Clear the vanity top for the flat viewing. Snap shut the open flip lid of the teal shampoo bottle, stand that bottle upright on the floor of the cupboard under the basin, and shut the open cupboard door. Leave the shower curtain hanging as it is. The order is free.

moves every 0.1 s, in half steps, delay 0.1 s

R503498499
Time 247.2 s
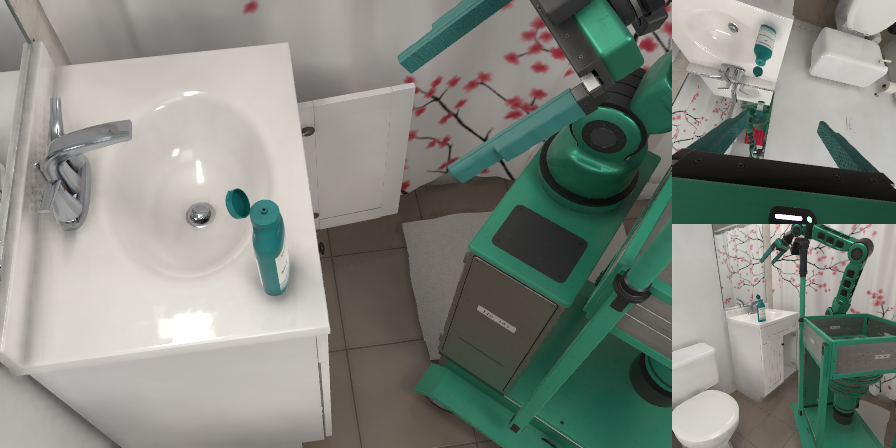C559 R520622349423560479527500404128e665616391

R501500498492504498500
R499500502482510492500
R499502504474514489500
R497502503472514489500
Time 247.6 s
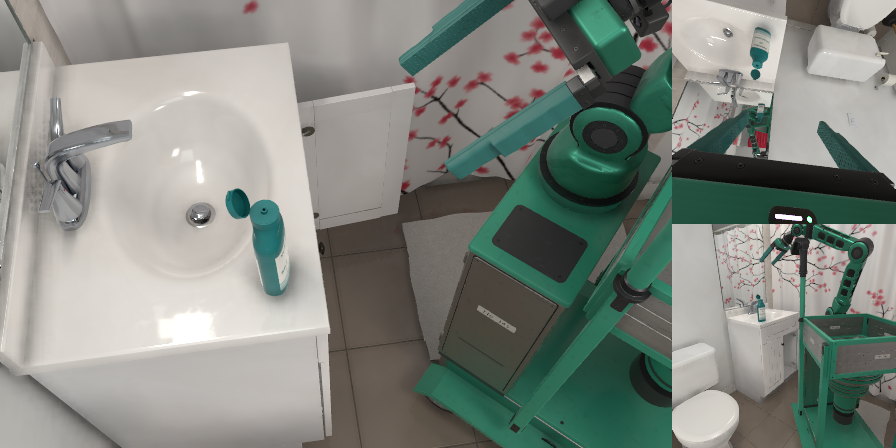C559 R520623350424561476520488403128e664614395

R497502503467516485500
R496504507462522481500
R498506506459524478500
R498506506459526476500
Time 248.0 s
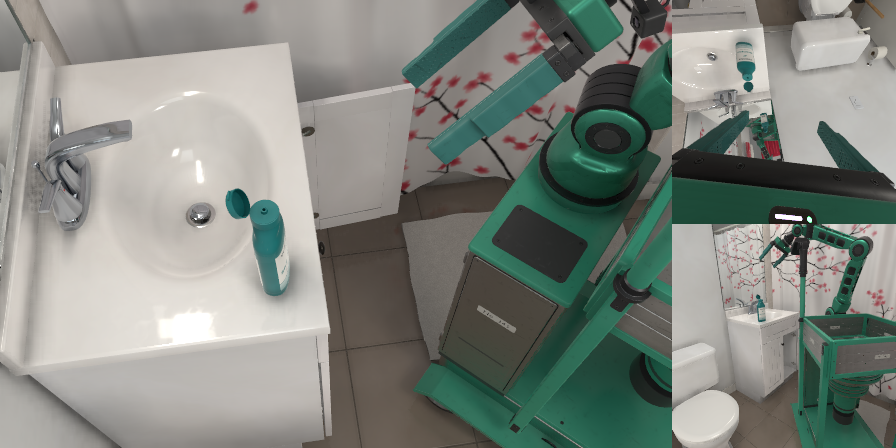C559 R519624351428563471503461408128e661611403

R495506509460526474500
R496506507463526473500
R496506507463528473500
R496506507465528472500
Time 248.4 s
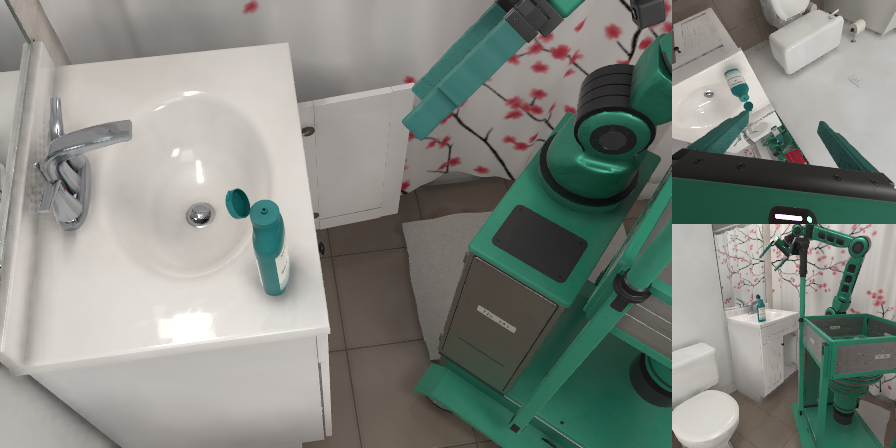C559 R517625353434567466479440422128e656608410

R496508507466528470500
R493510508468530469500
R495508509469532467500
R495508509471532467500
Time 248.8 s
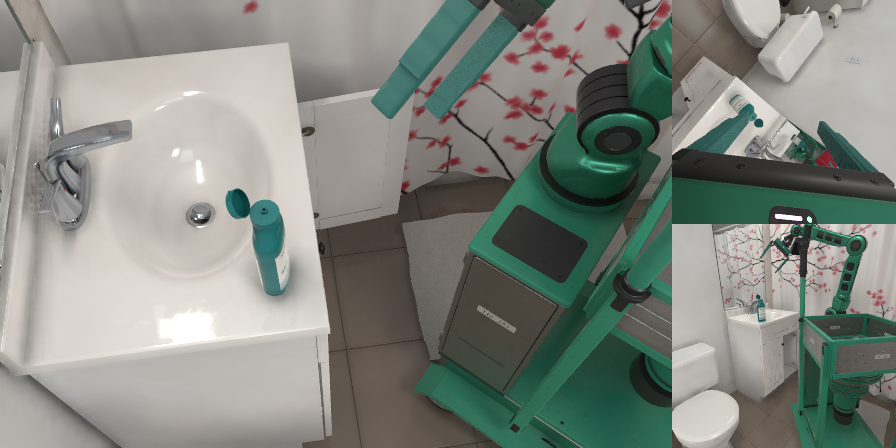C559 R516627355441572462450432447128e649604417

R492510510473532466500
R493510508475532467500
R491512510478534465500
R493512508480534466500
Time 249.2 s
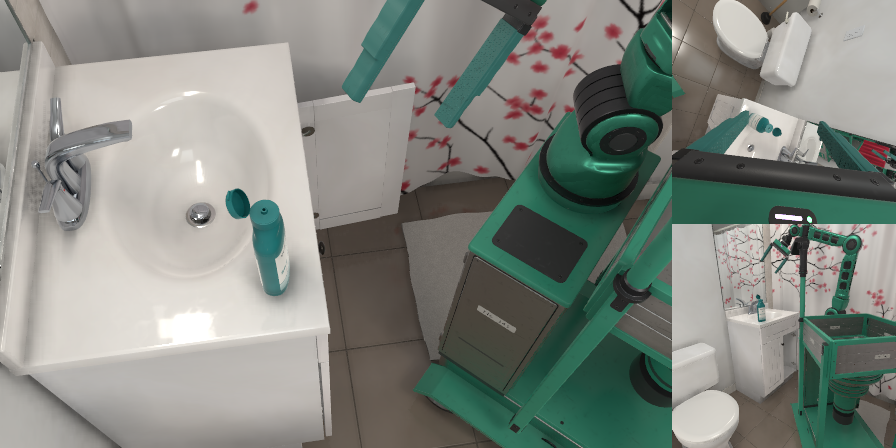C559 R514630358452578460422441479128e638601424

R491516510482538465500
R489516509482538465500
R487516508484540465500
R486518512488540467500
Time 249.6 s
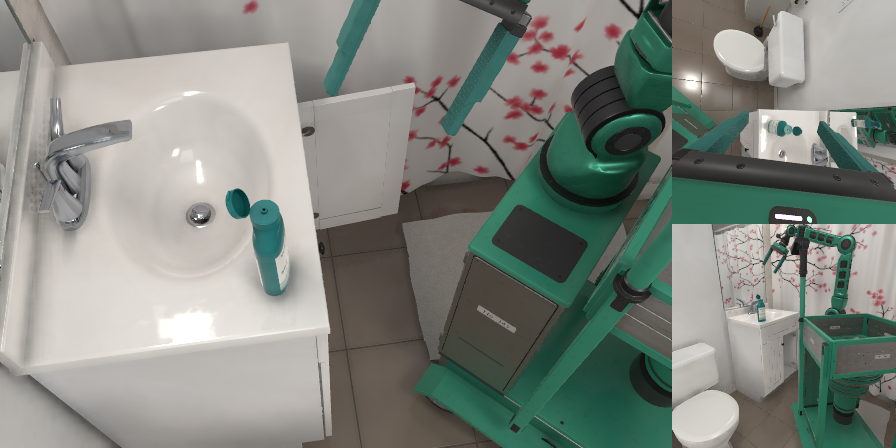C559 R511633361462584462408462510128e627600426

R484520510489542469500
R480522508491542470500
R480524508493544470500
R474530508494546473500
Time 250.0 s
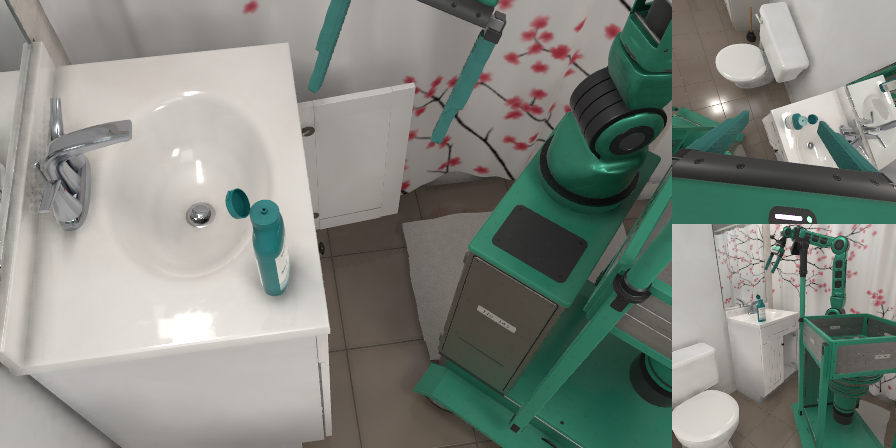C559 R508637363469589466409483538128e618600426

R475532506497548478500
R468534507499550479500
R465536505499550483500
R458542505500550487500
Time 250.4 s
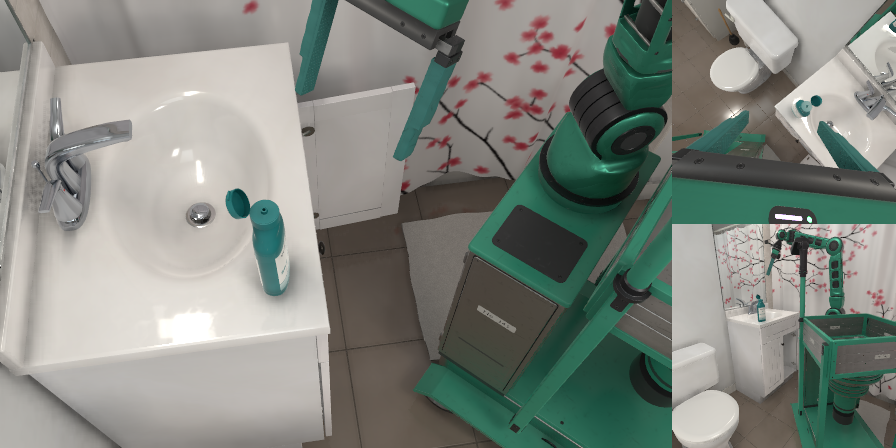C559 R500645365474593475430500572128e608600424

R459544503501550492500
R451548503501550496500
R449550500501550503500
R441556500502552507500
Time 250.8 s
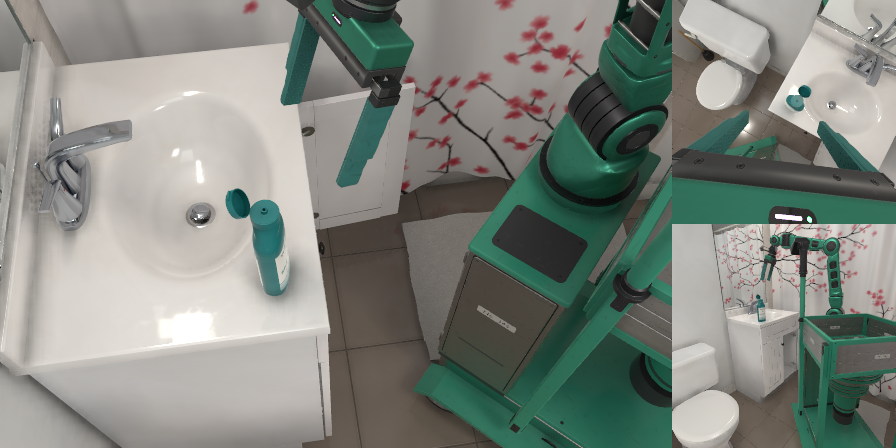C559 R490655366471594484461504592128e604601420

R433562499502550513500
R423570496503550518500
R428566495504542520500
R437556494503532518500
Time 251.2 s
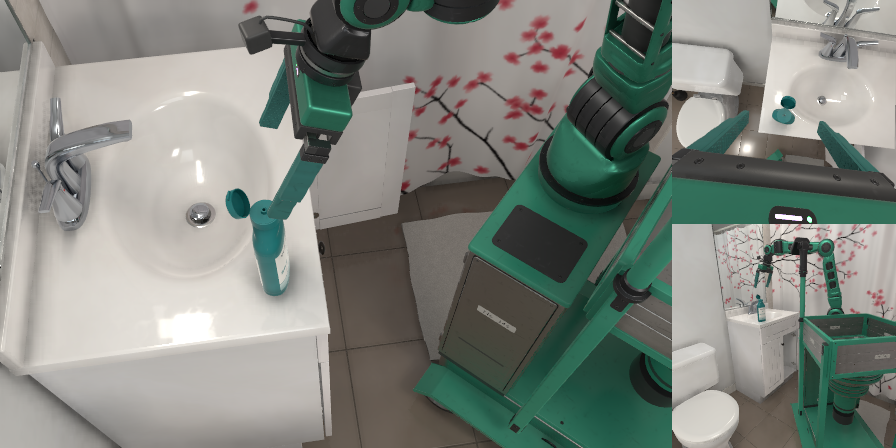C559 R475669366459591497495501600128e595603413

R454538498501520515500
R479516499501510509500
hold
hold
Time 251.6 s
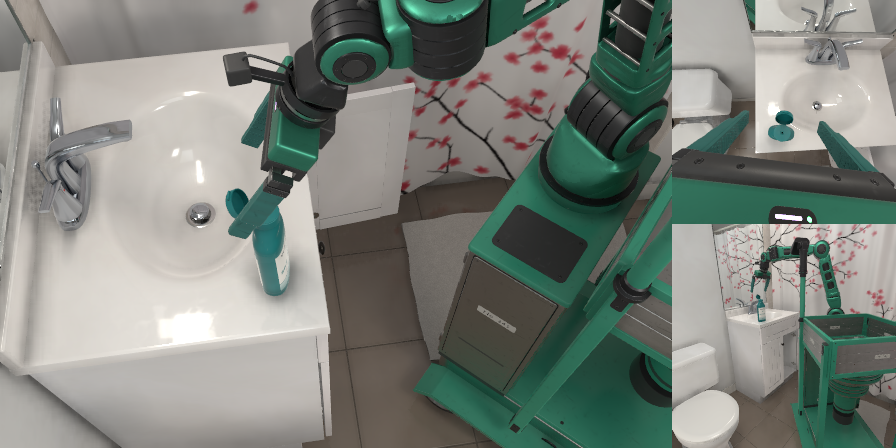C559 R469675366453589502505500600128e592604410

R501498496
hold
hold
R503496497
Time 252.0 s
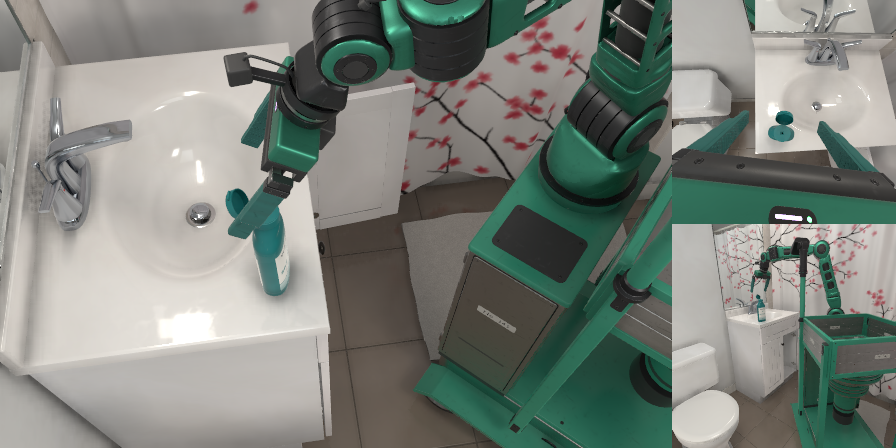C559 R469675366453588502505500600128e592604410

R504496495
hold
hold
hold
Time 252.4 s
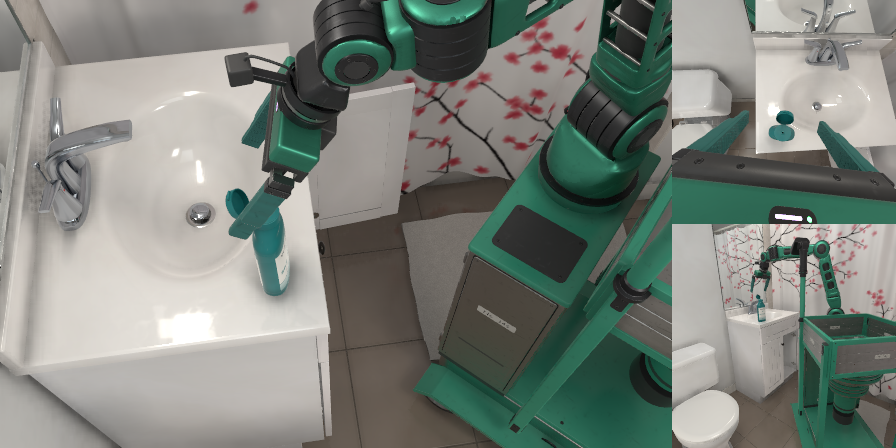C559 R469674365453588502505500600128e592604410

R496518499501500498460
R489536501500500494460
R482550503501500492460
R484552505501500492500
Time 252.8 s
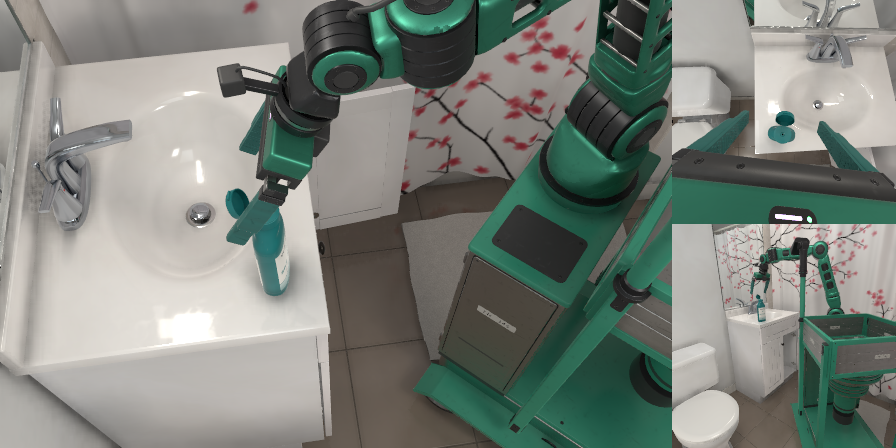C559 R467680366456590502505500600128e590605409

R487546502501498492460e460514493
R489536503500500494474e464512495
R496518499499500497500e473510500
hold
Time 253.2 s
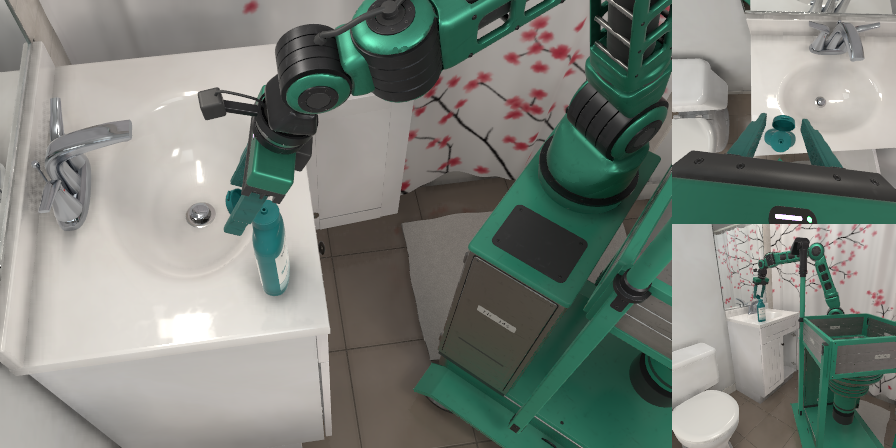C559 R464689367461592502504500600064e584607407

hold
R501498498
hold
hold
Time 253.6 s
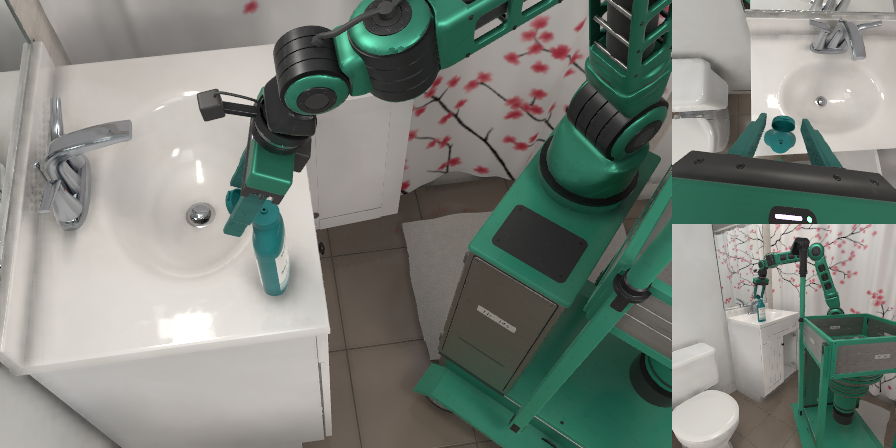C559 R464689367461592502504500600064e584607407

hold
R501498498500500500470
hold
hold
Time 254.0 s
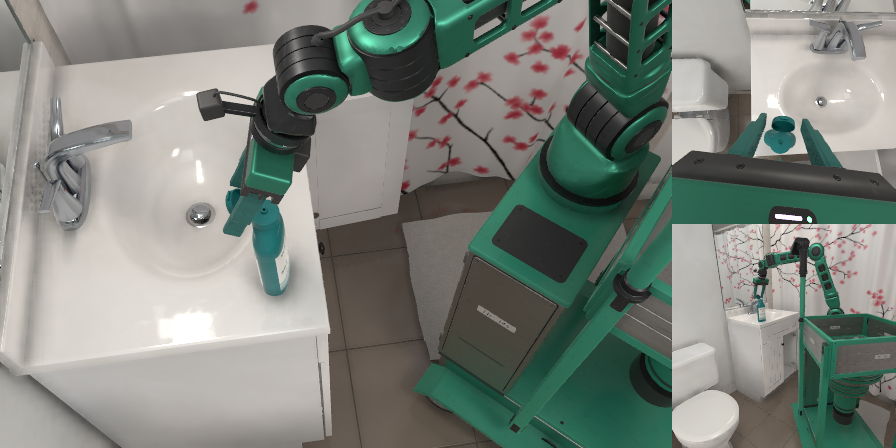C559 R464689367461592501504500600064e584607407

hold
hold
hold
hold
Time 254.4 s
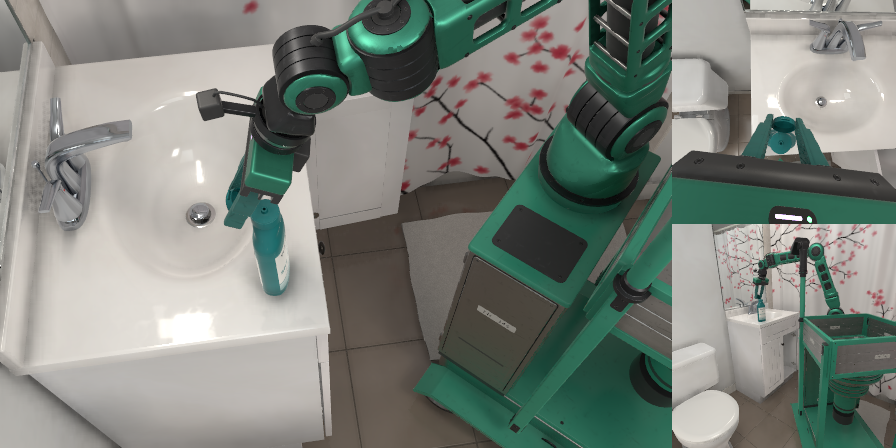C559 R464689367461592501504500600040e584607407

R503502499501500509500
R503506497500500519500
R505504497502500526500
R505504497501500528500
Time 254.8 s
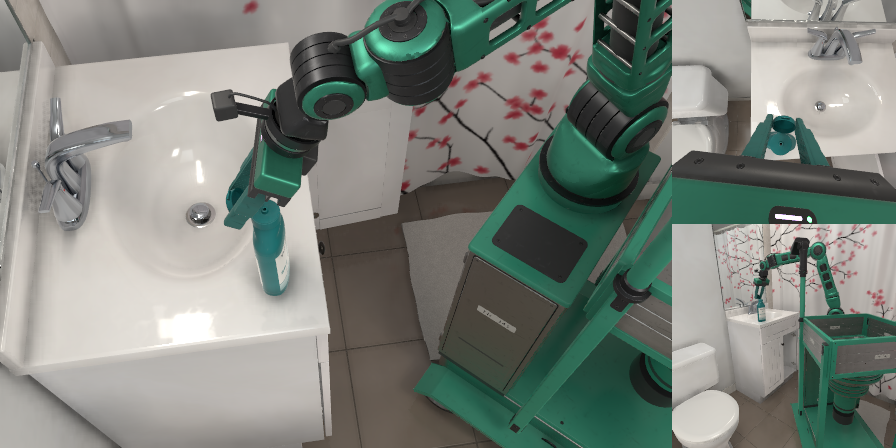C559 R464689367452588502504501600041e587606408

R507502498503500530500
R507502498503500530500
R507500498503500530500
R505502497503500530500
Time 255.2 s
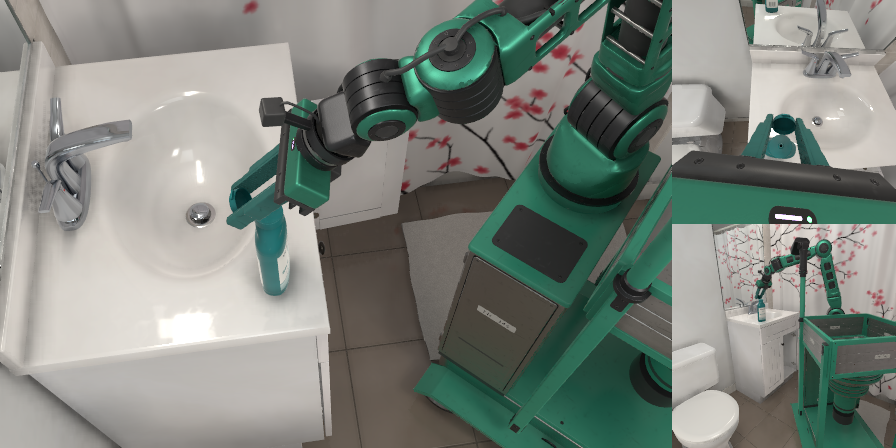C559 R465689367434575503505500600040e595604411

R507502498501500530500
R507502498501500530500
R507504498503500530500
R508504496503500530500
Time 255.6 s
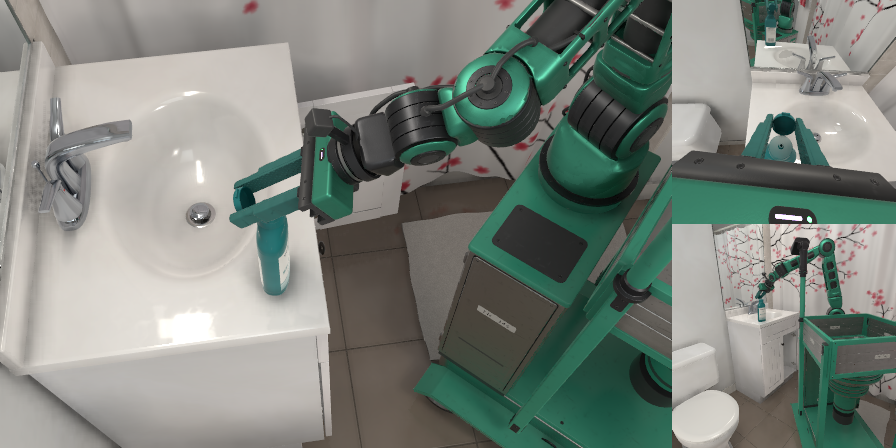C559 R465688367418557503505501600040e599603412

R508504496503500528500
R507504498503500528500
R507506498503500530500
R509506499501500528500
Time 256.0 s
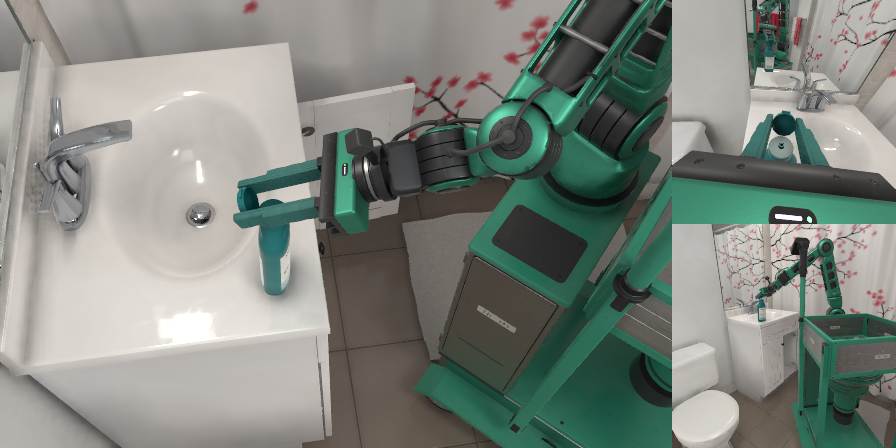C559 R466687367406534504504500600041e597604407

R508508496501500523500
R506506496503500518515
R506506496501500511500
hold
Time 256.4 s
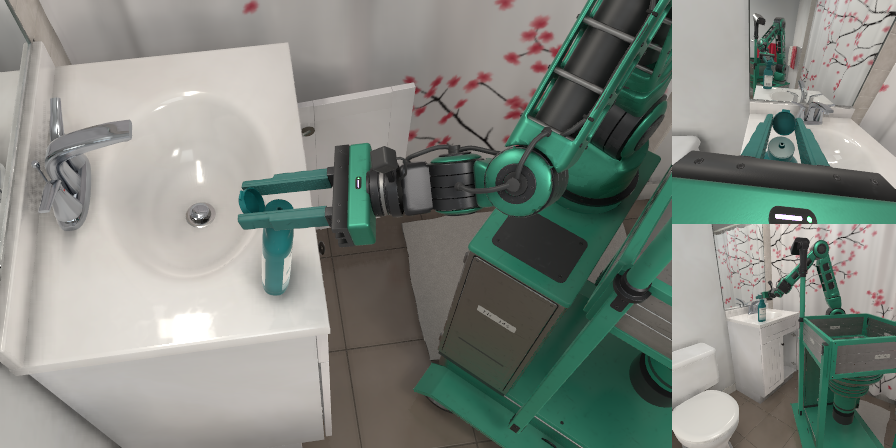C559 R467687367402521504504500600041e594606402

hold
hold
hold
hold
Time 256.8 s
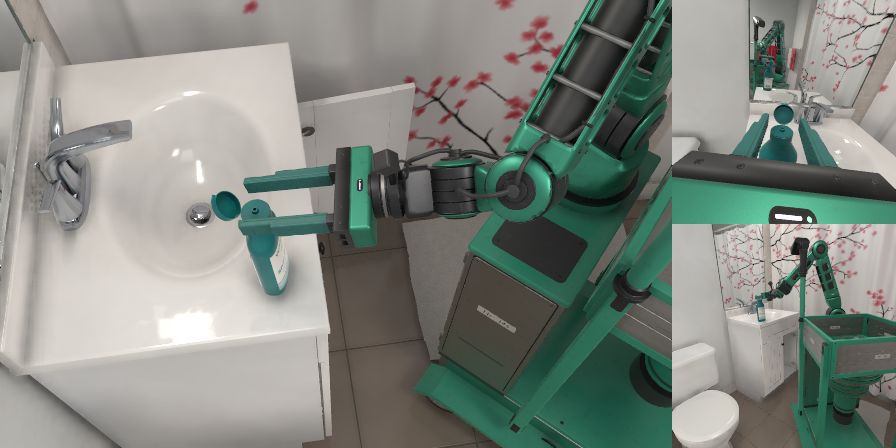C559 R467688367402521504504501600056e593606401

hold
hold
hold
hold
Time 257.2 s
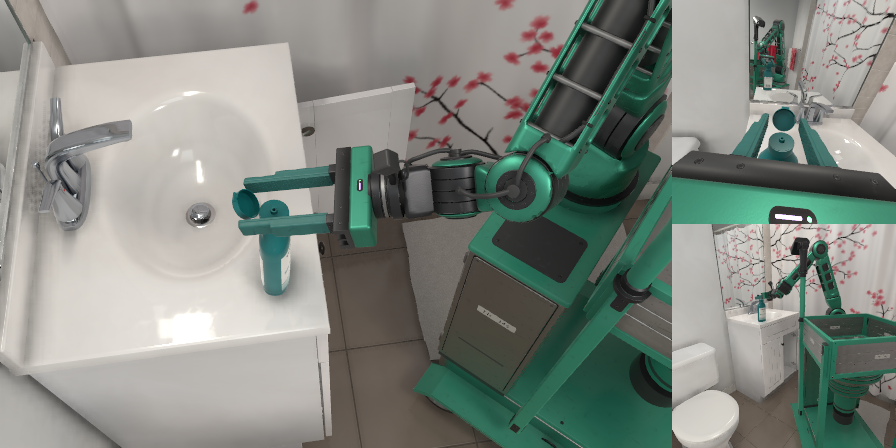C559 R467688367402521504504501600056e593606401

hold
hold
R498500499502500488510
R496502499499500477500
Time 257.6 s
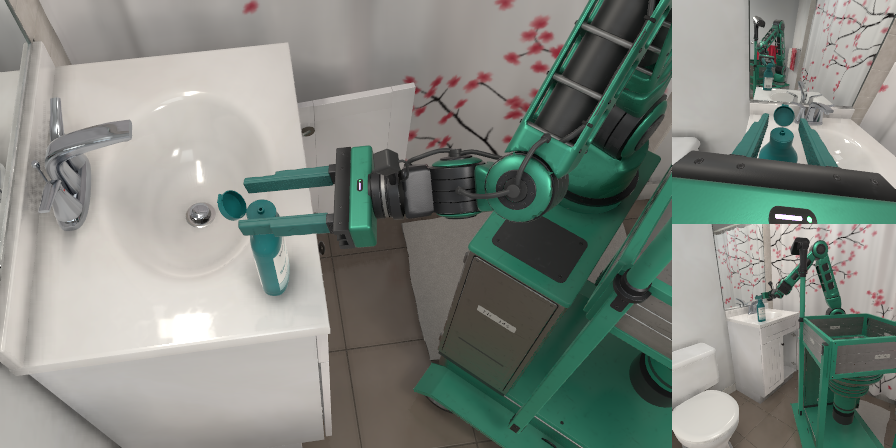C559 R467688367402522504504500600056e593606401

R496504499498500468500
R495506496500500462500
R494504498498500460500
R497504497498498460500
